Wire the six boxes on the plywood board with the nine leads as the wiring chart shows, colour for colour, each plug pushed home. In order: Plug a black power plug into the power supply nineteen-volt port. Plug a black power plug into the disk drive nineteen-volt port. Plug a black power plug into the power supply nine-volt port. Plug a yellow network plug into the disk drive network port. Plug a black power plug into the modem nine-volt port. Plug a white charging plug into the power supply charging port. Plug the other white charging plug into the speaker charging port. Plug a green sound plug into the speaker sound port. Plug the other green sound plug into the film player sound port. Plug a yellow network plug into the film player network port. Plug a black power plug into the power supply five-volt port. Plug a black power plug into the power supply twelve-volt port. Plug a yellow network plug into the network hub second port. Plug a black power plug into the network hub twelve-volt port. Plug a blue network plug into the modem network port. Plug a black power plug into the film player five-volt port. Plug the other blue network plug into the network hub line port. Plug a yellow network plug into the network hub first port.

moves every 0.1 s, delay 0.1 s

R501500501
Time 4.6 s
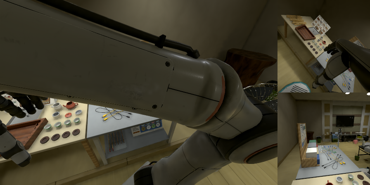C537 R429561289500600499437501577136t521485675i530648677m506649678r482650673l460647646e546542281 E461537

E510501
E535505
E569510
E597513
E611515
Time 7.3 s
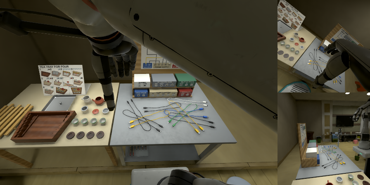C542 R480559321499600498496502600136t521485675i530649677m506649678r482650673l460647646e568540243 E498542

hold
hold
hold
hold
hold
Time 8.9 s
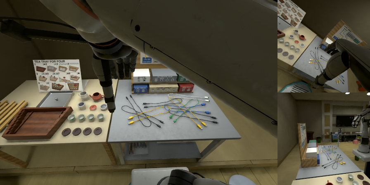C542 R480561321500600499496501600136t521484675i530649677m506649678r482650673l460647646e569539244 E498542

R500520500e499520500
R500519500e499520500
R501520500e500521500
R501519500e500521500
R501515500e498520501
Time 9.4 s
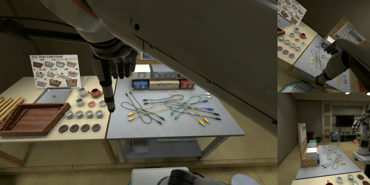C542 R480561321500600499496501600136t521484675i530649677m506649678r482650673l460647646e569539244 E498542

R501509501e498514501
R501502501
hold
hold
hold
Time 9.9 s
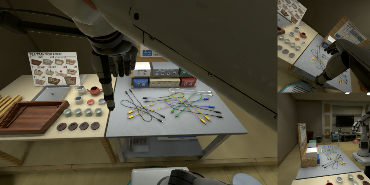C542 R480559321500600499496501600136t521484675i530649677m506649678r482650673l460647646e568540244 E498542

hold
Rm500498500
Ri497500500m500479499r500489502l500498501
Ri494500500m500443482r500447494l502472509
Ri493500499m502424449r502412457l508428497
Ri495500499m503440434r504426428l510413459
Rm503473450r502466437l506444434
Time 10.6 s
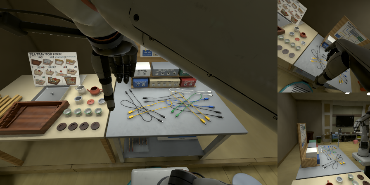C542 R480559321500600499496501600103t521484675i523648676m508568629r484561631l468572641e568540244 E498542

Rr501494469l502482448
Rm500499493r501500493l500501476
Rr501500497l501500497
Rm500500499r500500497l501500497
Rr500500497
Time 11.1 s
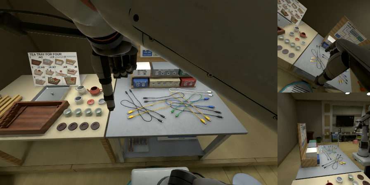C542 R480559322500600499496501600099t521484675i522648676m508562606r486556598l470554588e568540244 E498542

Rr500500497
Rl500501498
Rr500501498
Rr500501498
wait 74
R503503507t500502501i499493502
R505507515500501501500t500507501i500485502
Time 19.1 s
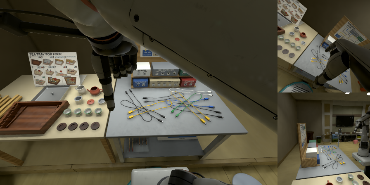C542 R480559322500600499496501600099t521484675i522648676m509562606r486557594l470556584e568540244 E498542

R507512524500501502500t500512502i500482502
R510515530500501503500t500514501i500487500
R513520535500502503500i500489500
R515524540501503504500i500488500
R517528542502503504500t500503498i500488500
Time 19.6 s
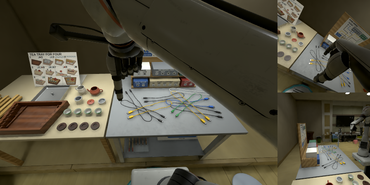C542 R485569339495600498498502600070t522501677i522622678m509562606r486557594l470556584e561539238 E498542

R519528541502502504500t500509499i500488495
R520530540502502504500t500511500i500488487
R521532538502503504500t499513500i501488480
R522534535502503504500t500512499i502490484
R524536534502503504500t500511495i502490492
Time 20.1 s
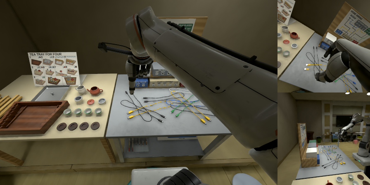C542 R494584359489599498501502600047t521514677i522602661m509562606r486557594l470556584e553538236 E498542

R524537532502503503500t500510489i501490498
R524537529503503503500t501511482i501490500
R526538527503503503500t502511483i501495500
R527540526502503504500t502510489i501496500
R526540525502503504500t501509496i500498500
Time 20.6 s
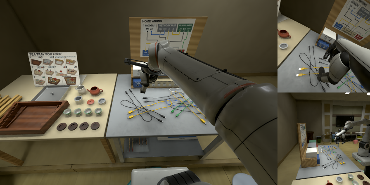C542 R507606377481598499505502600020t524534655i525590657m509562605r486557594l470556584e543535243 E498542

R527541524502503503500t501507499
R527541524502503503500t501505500
R527540524502503503500t500503500
R527541524502503503500t500503500
R525541523502503503500t500499500
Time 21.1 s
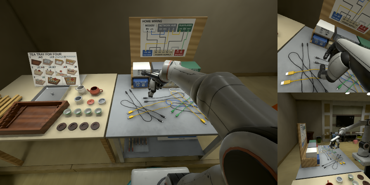C542 R519626389475597501509501600012t524542655i525589657m509562605r486557594l470556584e540534255 E498542

R522543519502503503500t500502499i500496498m500500499r500500499l500500499
R519545516502503503500t500502500i500499500m500500501r499500500l501500500
R513540510t500503499i500497499m500500499r500500499
R507532504501502501500t501505498i501496498m500500496r500501496l500500497
R502517500t500501500i500501500m500500501r500500501l500500501
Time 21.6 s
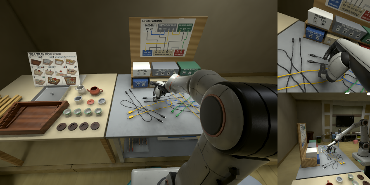C542 R528648398470595503512501599008t524545654i525587656m509562605r486557593l470556584e541534274 E498542

Rm500500502r500500501l500500501
R500499499501501500500
hold
hold
hold
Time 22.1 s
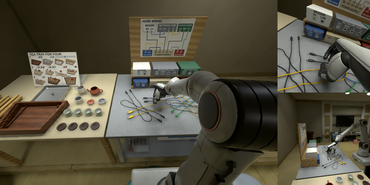C542 R528651398469595504514500599008t525546654i525588656m509562605r486557594l470556584e541535276 E498542

hold
hold
R500499499
hold
R500499499
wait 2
R491502501500498500500
R482504502500496500500
R477507503500496500500
R478509503500496500500
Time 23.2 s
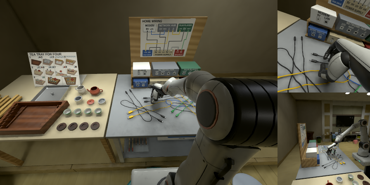C542 R523652399470595503510500600008t525546654i525588656m509562605r486557594l470556584e541535278 E498542

R483512502
R489514501501498501500
R495512500501499501500
R499510499
R500504499
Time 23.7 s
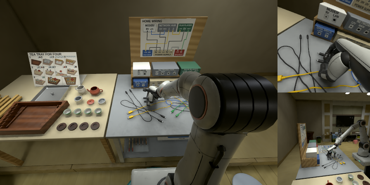C542 R516659400469595501506500600008t525546654i525588656m509562605r486557594l470556584e540537284 E498542

hold
hold
Rt500503500i500497500
Rt500505500i500495500
hold
Rt500503500i501495500
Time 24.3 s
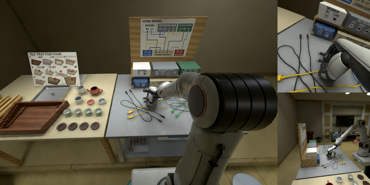C542 R516660400469595502506500600003t525549654i525585657m509561605r486557594l470556584e540537284 E498542

Rt500502500i501495500
Rt500502500i501495500
Rt500503500i500495500
Rt500503500i500495500
Rt500504500i500495500
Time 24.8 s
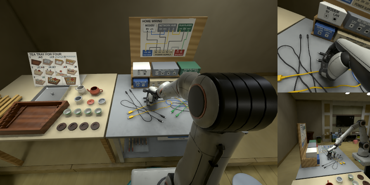C542 R516660400469595502506500600000t525553654i526578657m509561605r486557594l470556584e540537284 E498542

Rt500504500
Rt500504500
Rt500504500
Rt500501499i501497498
Rt500503498i501494497m500500496r500500496l500500497
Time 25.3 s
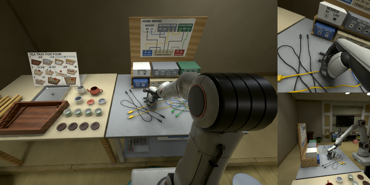C542 R516660400469595502506500600000t524557655i526575658m509561605r486557594l470556584e540537284 E498542

Rt500504497i501493496m500499495l501501496
R501500500m500500497l501501497
R503500502500504500500t500501499i500500499r499500500l501500500
R505500505500507500500t500494500i499508499m499501503r500500502l500499502
R504503504500505500500t500489502i498513500r500500503
R502507501t500489502i498512501m500500503r500500503l500500503
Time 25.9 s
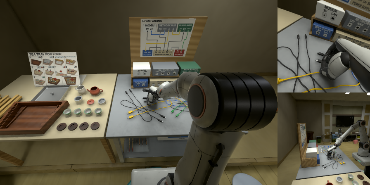C542 R517660401469595503511500599000t524556654i526576656m509562602r486557591l470556582e539537285 E498542

R501506499t500494500i499507501m500500502
hold
hold
hold
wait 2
R500500500
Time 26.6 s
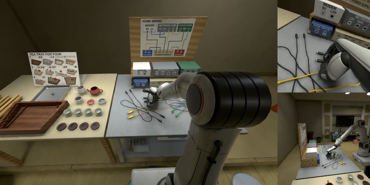C542 R518663401469595504513500599007t524546654i525587657m509562605r486557594l470556585e539537286 E498542

hold
R500501499
hold
hold
R501500499
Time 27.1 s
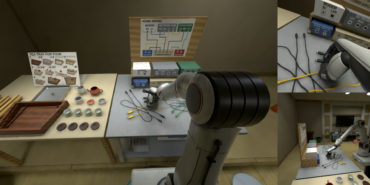C542 R518663402469595504513500599007t524546654i525587657m509562605r486557594l470556585e539537287 E498542

hold
R499501498
R497501497
R496500496
R496500495t500503500i500497500
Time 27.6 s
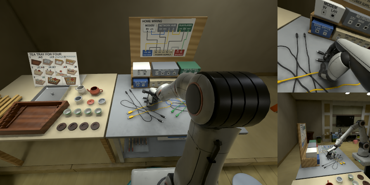C542 R517664401469595504512500599007t524546654i525587656m509562605r486557594l470556585e539537286 E498542

Rt500505500i500495500
hold
Rt500503500i500495500
Rt500502500i501495500
Rt500498500i500500501
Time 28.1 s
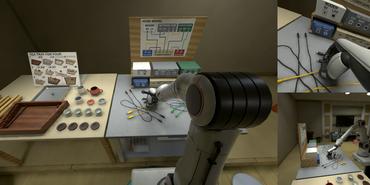C542 R516664400469595504513500599000t524551654i525583657m509562605r486557594l470556585e539537286 E498542

Rt500501500i500498499m500500499r500500499l501500499
Rt501504499i501495498m500500496r500500496l501500496
Rm500500495
Rm500500495r500500496l501501496
Rm500500495r500500496l501501496
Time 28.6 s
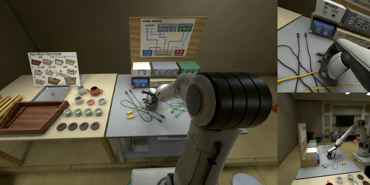C542 R516664400469595504513500599000t525551654i526580657m509562600r486557589l470556581e539537286 E498542

Rm500500496r500501496
Rt500504498i500496498m500500496r500501496l500501497
Rm500500496r500501496l500501497
R500495500t500506498i501494497m500500496r500501496l500501497
R500489500m500500496r500501496l500501497
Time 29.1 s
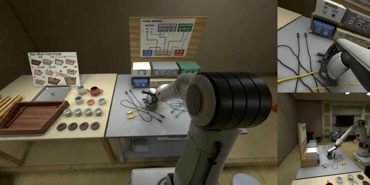C542 R516664400469595504513500599000t525551654i526580656m509562594r486558584l470558576e539537286 E498542

R500482500501502500500t500503499i501496498m500501497r499501497l500501497
R501476499500504500500i500497499m500502498r499502499l500501499
R504475499500506500500t500503499i500496499m500501500
R508476500500508500500t501504498i501495498r500502500
R509477500500509500500t500505498i501494497m500500499r500501499
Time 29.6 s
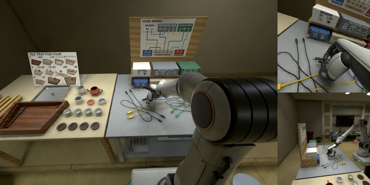C542 R517653400470595506520500598000t525551654i526581657m509563590r486560581l469559573e539535279 E498542

R515478500500511500500t500506498r500501499l500500499
R525481500500514500500t500507497i501493496m500501499
R532485500500516500500
R535491502500517500500t501507497r500501499
R534498504499518499500
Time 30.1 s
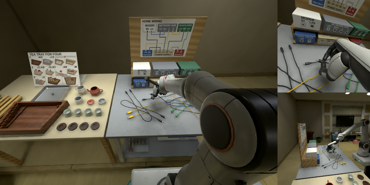C542 R531643401472595515547500588000t525552654i526580656m509564589r486561580l468559572e539534270 E498542

R529503509499518499500
R524506513500518499500
R519509517500519499500
R513509518500519499500
R508509518500519499500
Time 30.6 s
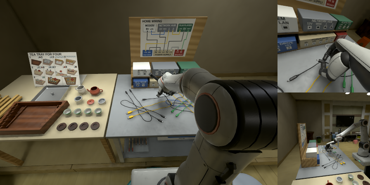C542 R543647409478595523574501568000t525552654i526580656m509564589r486561579l468559572e539535279 E498542

R505509517500519499500
R503508515500519499500
R501508513500519499500
R500507512500519499500
R499506510500518499500
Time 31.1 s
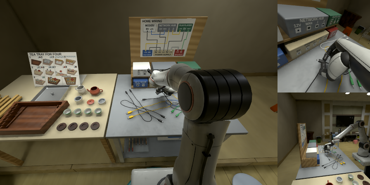C542 R546650417487595528591500541000t525552654i526580656m509564589r486561579l468559572e536539290 E498542

R499505509500518500500
R499505507500518500500
R500504506500518500500
R499503505500518500500
R499502504500518500500
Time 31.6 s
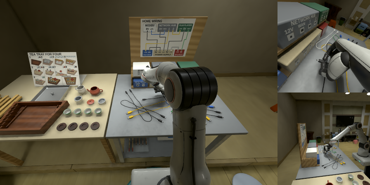C542 R546653422498595531600500504000t525552654i526580656m509564589r486561579l468559572e531546305 E498542

R499503504499516500500
R499504508499510500500
R500505509500504500500
R501503505
R500500501500500500500
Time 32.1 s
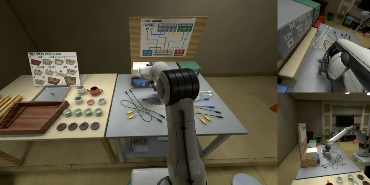C542 R545655425504595531599500487000t525552654i526580656m509564589r486561579l468559572e529552313 E498542

Rt500505498i501494497m500500499
R500499499t500503499i501497498
Rm500499501r499499501l501499501
Rm500499503r500499502l501499502
R502499499i500496499
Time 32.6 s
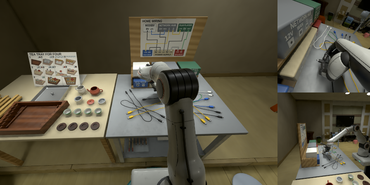C542 R545655425504595530599500487000t525552654i526581656m509563590r486560581l469559573e529552313 E498542

hold
hold
hold
R500498505
R500499512
